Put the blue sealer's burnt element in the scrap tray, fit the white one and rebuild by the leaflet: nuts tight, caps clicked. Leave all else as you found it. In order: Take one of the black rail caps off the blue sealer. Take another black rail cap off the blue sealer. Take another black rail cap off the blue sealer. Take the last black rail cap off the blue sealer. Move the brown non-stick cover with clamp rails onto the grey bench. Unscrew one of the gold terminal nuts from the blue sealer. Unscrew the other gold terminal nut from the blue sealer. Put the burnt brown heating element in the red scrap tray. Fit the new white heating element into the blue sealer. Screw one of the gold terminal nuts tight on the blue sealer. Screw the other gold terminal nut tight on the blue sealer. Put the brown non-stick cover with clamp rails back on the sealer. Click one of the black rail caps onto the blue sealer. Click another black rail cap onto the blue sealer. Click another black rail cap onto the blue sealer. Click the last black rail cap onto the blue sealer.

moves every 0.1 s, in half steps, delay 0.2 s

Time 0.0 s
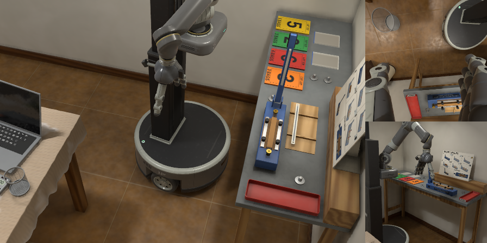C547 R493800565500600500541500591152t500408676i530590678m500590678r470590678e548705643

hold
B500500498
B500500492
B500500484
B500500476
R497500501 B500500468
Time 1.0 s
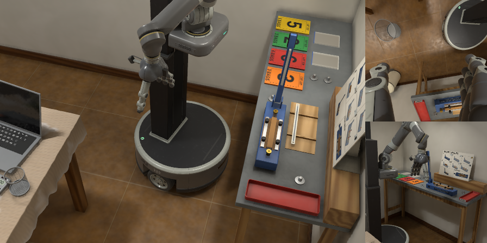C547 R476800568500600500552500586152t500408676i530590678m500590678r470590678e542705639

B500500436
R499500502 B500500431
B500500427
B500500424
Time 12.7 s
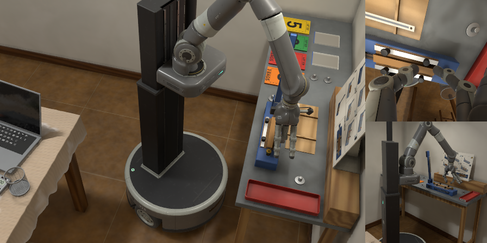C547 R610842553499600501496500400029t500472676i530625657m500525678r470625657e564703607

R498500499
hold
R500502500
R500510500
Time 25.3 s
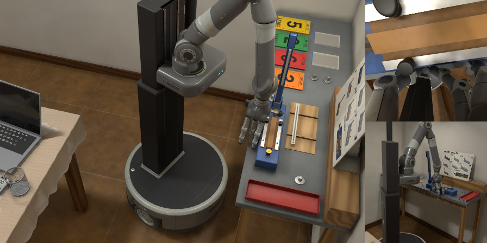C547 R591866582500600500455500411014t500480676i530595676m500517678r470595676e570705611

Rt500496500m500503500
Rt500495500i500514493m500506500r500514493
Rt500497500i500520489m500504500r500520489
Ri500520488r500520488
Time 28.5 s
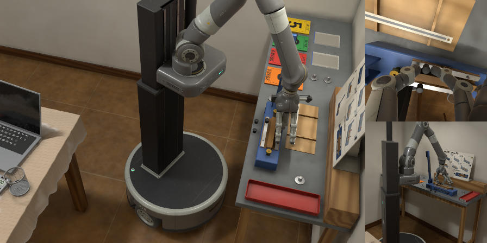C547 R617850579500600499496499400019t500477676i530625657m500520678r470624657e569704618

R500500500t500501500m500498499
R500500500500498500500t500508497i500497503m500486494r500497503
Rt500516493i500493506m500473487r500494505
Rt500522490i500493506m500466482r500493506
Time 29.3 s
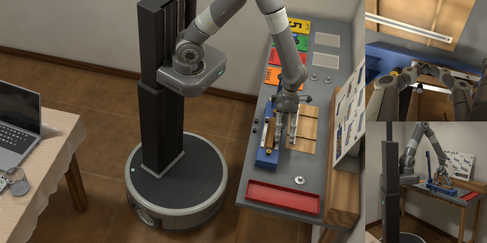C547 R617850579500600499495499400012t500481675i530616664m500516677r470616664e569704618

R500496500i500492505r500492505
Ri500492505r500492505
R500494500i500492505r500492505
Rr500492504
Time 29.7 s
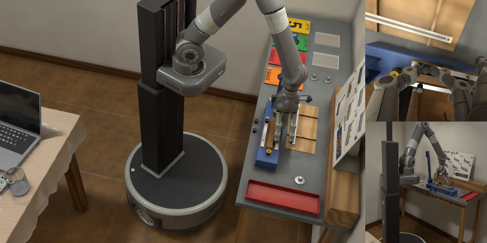C547 R617850579500600499495499400012t500481675i530606671m500516677r470606670e569704618

R500494500
R500498500
R500498500r500497501
hold
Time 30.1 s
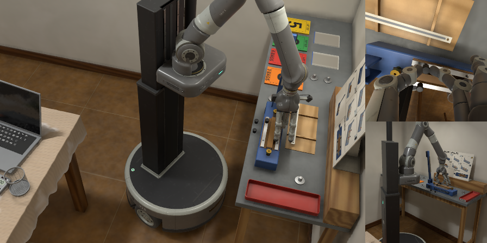C547 R617849579500600499495499400011t500481675i530599675m500516677r470597675e568703618

R499496502
R500494500
R500492500
R500490500
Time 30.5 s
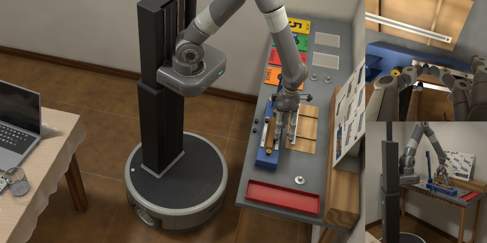C547 R617849579500600499495499400011t500481675i530599675m500516677r470595676e568703618

hold
hold
hold
R491486496t500518493m500472487
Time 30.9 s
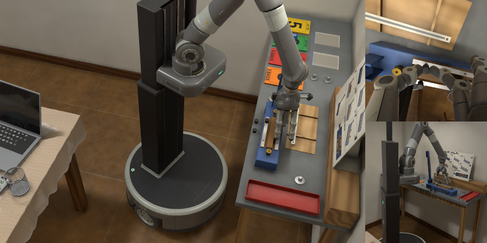C547 R617847579500600499495499400011t500481675i530599675m500516677r470595676e567702619

R479472491500502500500t500515494m500475489
R454476482500512500500t500514494m500477490
R429490473500522500500t500513495m500478491
R416498467500530500500t500512495m500480491
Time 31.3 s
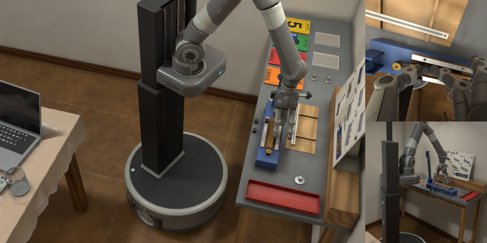C547 R614844578500600499494499400012t500481675i530599675m500516677r470595676e564700619

R413502465500536500500m500480492
R418520468500538500500t500511496m500481493
R429542473502534501500
R454566482501524503500
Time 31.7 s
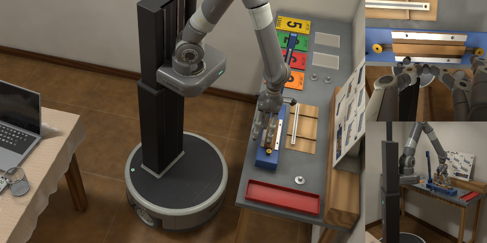C547 R595844571501600499470500405012t500481675i530599675m500517678r470595676e555696616

R479580491499512502500t500510496
R494570498m500482492
R497552501498502499500
R498534499
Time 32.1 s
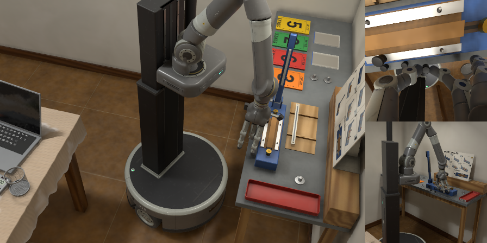C547 R587859568499600500455500411012t500481675i530599675m500517678r470595676e563701609

R500524500t500508497m500487495
R501512498500498500500t500503499m500495498
Rt500499500m500501500
Rt500498500m500502500
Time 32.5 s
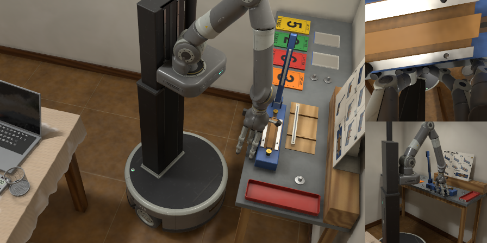C547 R587866567500600500455499411013t500480675i530599675m500517678r470595676e569706603

Rt500497500m500503500
R502500501500502500500t500496500m500504500
Rt500495500i500512492m500505500r500514493
Rt500497500i500519488r500517491
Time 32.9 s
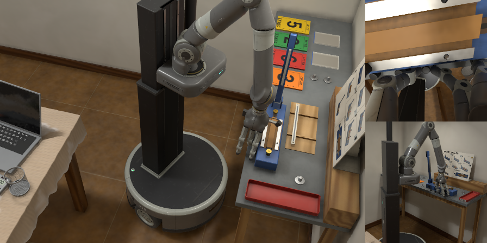C547 R587866567500600500456499410019t500478676i530599675m500520678r470595676e569706603

Ri500519487r500517490
R500498500t500498500i500513490m500502500r500516489
R499482502r500513490
R499464502i500505496r500509493
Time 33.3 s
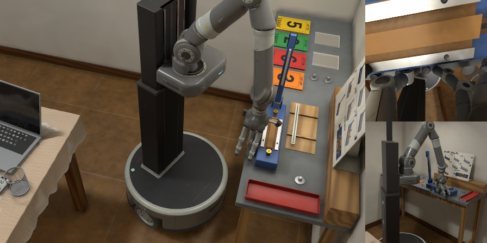C547 R587866567499600500455499411026t500474676i530618663m500524678r470612667e569706603

R502440501
R506422506i500505496r500502498
R519408519i500504496
R535408535
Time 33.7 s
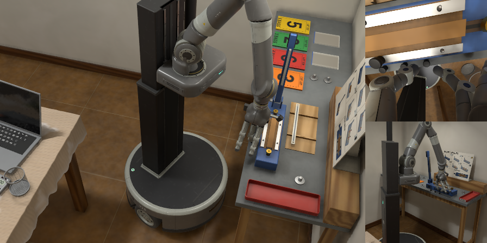C547 R587856568500600499455500411029t500473676i530621660m500525678r470624658e564702608

R553442554r500501499
R566484564
R554516552
R533528531
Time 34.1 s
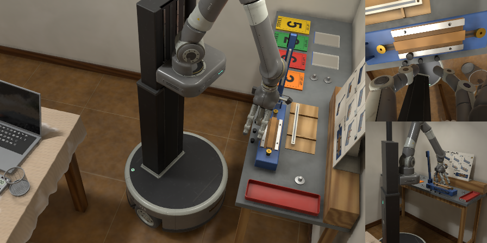C547 R596840577500600499455499411029t500473676i530624657m500525678r470624657e551694620

R513520513
hold
hold
hold
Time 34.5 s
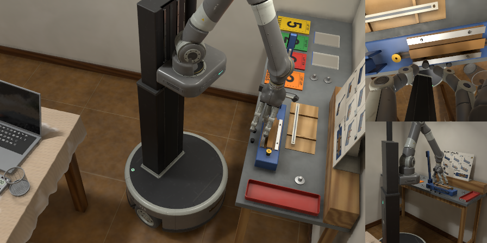C547 R602845583499600499455499411029t500473676i530624657m500525678r470624657e558697623

R499510502501500498500
R499522502
R500528500
R500526500t500504500m500495500
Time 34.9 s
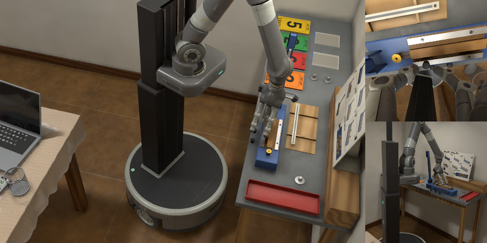C547 R602846583500600500455500411029t500473676i530624657m500525678r470625657e558697623

R498514499500498500500t500505500m500494500
Rm500494500
R500500500t500505500m500494500
R500500500500504500500t500505500m500494500
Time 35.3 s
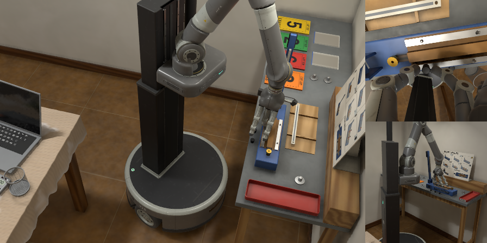C547 R602850583500600500456500410021t500476676i530624657m500521678r470625657e562699621

R500500500500502500500t500505500m500499499
Rt500503499m500493498
Rt500511495i500495505m500480491r500495505
Rt500518492i500493506m500468485r500493506
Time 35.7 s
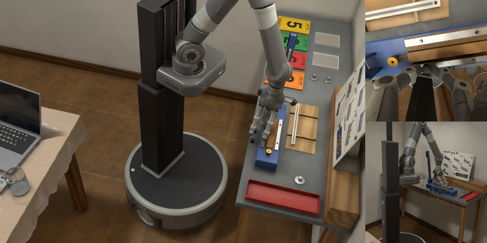C547 R602850583500600500455500411015t500480676i530624657m500519679r470625657e562699621

Rt500521490i500493506m500466482r500493506
Ri500492506m500466482r500492506
Ri500492506r500492506
R500498500i500492506r500492506
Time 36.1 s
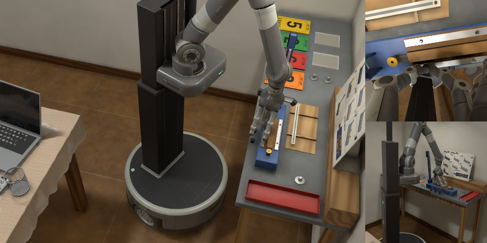C547 R602850583500600500455500411012t500481675i530618663m500516678r470618663e562699621

R500496500i500492505r500492505
Ri500492505r500492505
R500496500
R502494501i500493504r500493504
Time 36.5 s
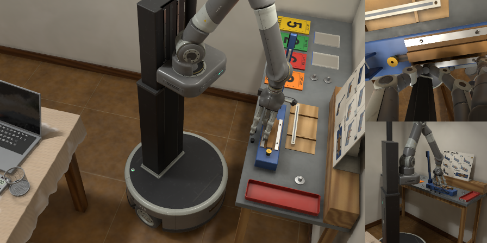C547 R602850583500600500455500411012t500481675i530608670m500516678r470607670e562699621

hold
R500494500
R500496500
R500498500i500498501r500498501
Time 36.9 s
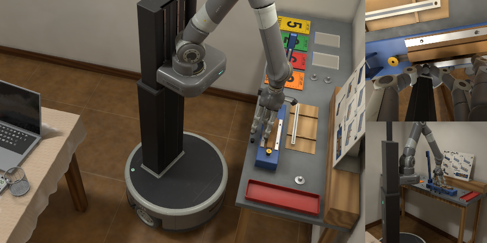C547 R602850583500600500455500411012t500481675i530600674m500516678r470600674e562699622

R500496500
hold
R500494500
R500492500
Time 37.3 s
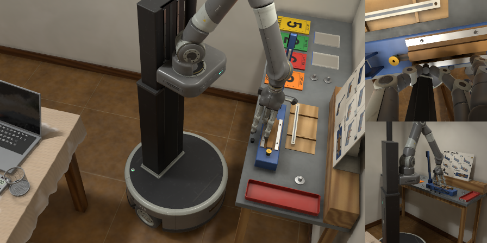C547 R602849583500600500455500411012t500481675i530599675m500516678r470599675e561699622

R500490500
R498494499
hold
R500500500
